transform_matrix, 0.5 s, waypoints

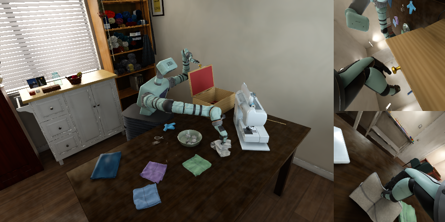R 756 -388 90, 0 -1 -100, 67 -74 0, 1, tips 13 27 105, 18 40 105, 3 41 105. L 404 336 413, 93 -8 -37, 4 99 -11, 22, tips 13 -15 104, 13 -63 105, 5 -37 62. Base. Camera 852 -1369 845, -38 80 -47, 92 39 -8
right matrix: 0.740 0.673 -0.003 0.756 0.673 -0.740 -0.005 -0.388 -0.006 0.002 -1.000 0.090; gripper: 0.001; thumb: 0.013 0.027 0.105; index: 0.018 0.040 0.105; middle: 0.003 0.041 0.105
left matrix: -0.371 0.042 0.928 0.404 -0.089 0.993 -0.080 0.336 -0.924 -0.112 -0.365 0.413; gripper: 0.022; thumb: 0.013 -0.015 0.104; index: 0.013 -0.063 0.105; middle: 0.005 -0.037 0.062
base: 0.000 0.000 0.000

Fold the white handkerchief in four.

right matrix: 0.740 0.673 -0.004 0.755 0.673 -0.740 -0.006 -0.386 -0.007 0.001 -1.000 0.102; gripper: 0.000; thumb: 0.014 0.046 0.098; index: 0.016 0.029 0.100; middle: 0.004 0.037 0.102
left matrix: -0.371 0.042 0.928 0.404 -0.089 0.993 -0.080 0.335 -0.924 -0.112 -0.365 0.413
